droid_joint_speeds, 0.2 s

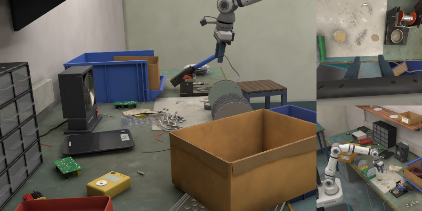R joints 14 15 92 -7 60 -38, 595 -157 959, 21 -16 -97, 42 -88 23, 42. Torso joints 296. Camera 250 1390 1201, 36 -89 -27, -93 -36 -5

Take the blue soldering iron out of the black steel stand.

[0.36, 0.19, -0.22, 0.07, -0.31, -0.57, 0.62, 0.000]
